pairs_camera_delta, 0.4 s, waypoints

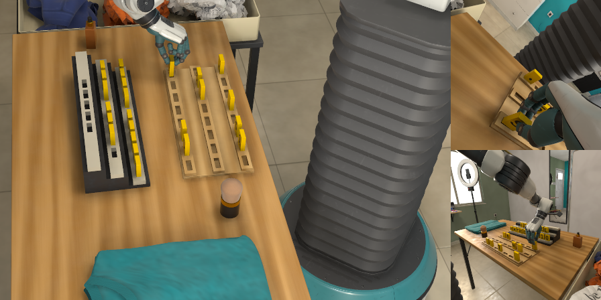R -143 -241 1997, -4 79 61, 98 -8 17, 6, tips 15 37 124, 24 58 125, 7 58 125, -10 40 62, -21 39 56. Base. Camera 1322, 6 -70 -71

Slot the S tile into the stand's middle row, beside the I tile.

position x=-8 y=+0 z=-45 rotation rx=-1.0 ry=+11.6 rz=+11.7 grip=-6 thumb thumb_x=+1 thumb_y=+12 thumb_z=-4 index index_x=-1 index_y=-5 index_z=-2 middle middle_x=-1 middle_y=-6 middle_z=-3 ring ring_x=+0 ring_y=+0 ring_z=-4 little little_x=+1 little_y=+1 little_z=-3 | base forward=+0 left=+0 turn_left=+0.0
